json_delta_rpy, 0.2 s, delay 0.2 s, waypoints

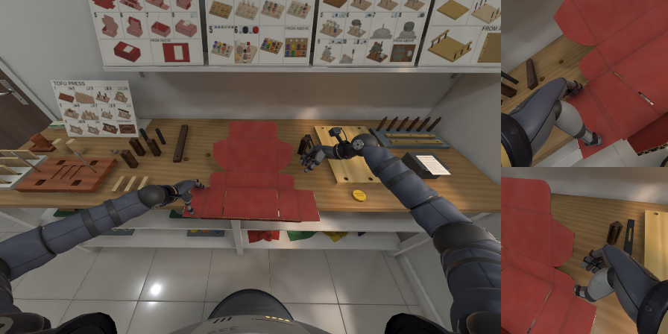R 604 -225 952, -20 60 -78, 98 5 -21, 40, tips 15 19 124, 21 74 126, 4 74 125, -12 75 121, -27 77 109. L 502 222 856, 2 -21 -98, -99 16 -5, 96, tips 15 14 122, 21 -106 124, 4 -107 125, -13 -107 122, -28 -104 102. Base. Head 0 48. Camera 126 -1 1472, 67 0 -74, 0 -100 0

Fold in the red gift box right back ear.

{"right": {"position": {"x": -8.8, "y": 5.6, "z": -20.5}, "rotation": {"roll": -16.2, "pitch": -3.5, "yaw": 7.5}, "thumb": {"thumb_x": 0.1, "thumb_y": 0.4, "thumb_z": 0.0}, "index": {"index_x": 0.0, "index_y": -0.8, "index_z": 0.0}, "middle": {"middle_x": 0.0, "middle_y": -0.4, "middle_z": -0.1}, "ring": {"ring_x": 0.0, "ring_y": 0.1, "ring_z": 0.0}, "little": {"little_x": -0.5, "little_y": -0.8, "little_z": -0.2}}, "left": {"position": {"x": -3.7, "y": 0.6, "z": -14.5}, "rotation": {"roll": 0.0, "pitch": 1.4, "yaw": 0.2}, "grip": 0.94, "thumb": {"thumb_x": -1.7, "thumb_y": -6.6, "thumb_z": 1.0}, "index": {"index_x": -0.3, "index_y": 0.9, "index_z": -0.2}, "middle": {"middle_x": -1.0, "middle_y": 16.9, "middle_z": 2.0}, "little": {"little_x": 0.1, "little_y": 0.4, "little_z": 0.2}}, "base": {"forward": 0.0, "left": 0.0, "turn_left": 0.1}, "head": {"pan": 0.2, "tilt": 0.0}}
